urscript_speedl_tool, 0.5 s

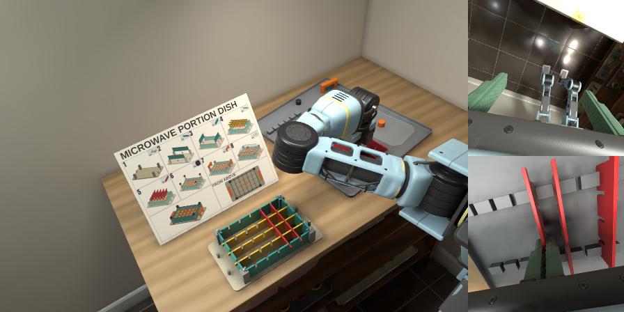R 279 869 837, 0 100 0, 79 0 61, 3. L 423 658 -24, 0 100 0, -64 0 77, 110. Base. Camera 905, -9 70 71, 99 13 0

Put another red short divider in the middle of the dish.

speedl(in_tool([-0.008, -0.070, -0.133, 0.00, 0.00, 0.01]), a=5) # right
rq_move(254) # right
speedl(in_tool([0.000, 0.000, 0.000, 0.00, 0.00, 0.00]), a=5) # left
rq_move(0) # left
set_base([0.000, 0.000, 0.000])
